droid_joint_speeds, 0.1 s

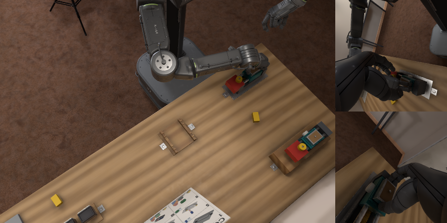R joints 75 31 -81 99 89 -57 -27, 488 11 889, 7 0 -100, 1 100 0, 45, tips 12 9 104, 20 67 105, 5 67 105, -8 36 47, -18 35 43. L joints 101 49 -86 109 124 -71 -70, 443 98 1042, 28 -9 -95, 54 84 8, 40, tips 13 -13 104, 20 -65 106, 6 -66 105, -8 -34 55, -17 -33 50. Torso joints 666. Base. Camera 789 -659 1955, -31 23 -92, 59 80 0

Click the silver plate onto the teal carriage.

[0.00, 0.00, 0.01, -0.02, 0.02, -0.01, -0.03, 0.62, 0.002, -0.049, 0.010, 0.004, 0.022, 0.010, -0.004, 0.023, 0.012, 0.000, 0.000, 0.000, 0.000, 0.000, 0.000, 0.00, 0.00, 0.00, 0.00, 0.00, 0.00, 0.00, 0.50, 0.000, 0.000, 0.000, 0.000, 0.000, 0.000, 0.000, 0.000, 0.000, 0.000, 0.000, 0.000, 0.000, 0.000, 0.000, 0.000, 0.000, 0.000, 0.00]
